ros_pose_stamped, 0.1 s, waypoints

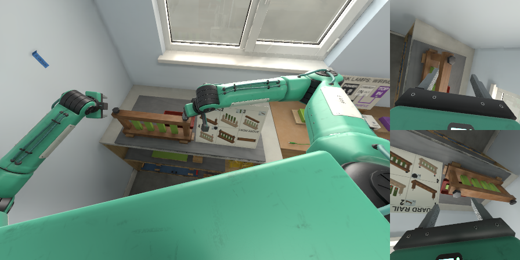R 525 -97 1137, 45 15 -88, -17 98 8, 80. L 676 330 1137, 67 9 -74, 74 -25 63, 80. Base. Camera 125 -15 1625, 53 -12 -84, -22 -97 0
right_pose: {position: {x: 0.5252, y: -0.0974, z: 1.1366}, orientation: {x: -0.074, y: 0.967, z: 0.059, w: 0.235}}
right_gripper: {position: 0.0801}
left_pose: {position: {x: 0.6763, y: 0.3297, z: 1.1374}, orientation: {x: 0.727, y: 0.585, z: 0.307, w: 0.188}}
left_gripper: {position: 0.0803}
base: {forward: 0.0000, left: 0.0000, turn_left: 0.000}

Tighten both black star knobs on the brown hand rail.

right_pose: {position: {x: 0.5238, y: -0.0969, z: 1.1371}, orientation: {x: -0.067, y: 0.969, z: 0.060, w: 0.230}}
left_pose: {position: {x: 0.6755, y: 0.3296, z: 1.1378}, orientation: {x: 0.733, y: 0.581, z: 0.304, w: 0.183}}
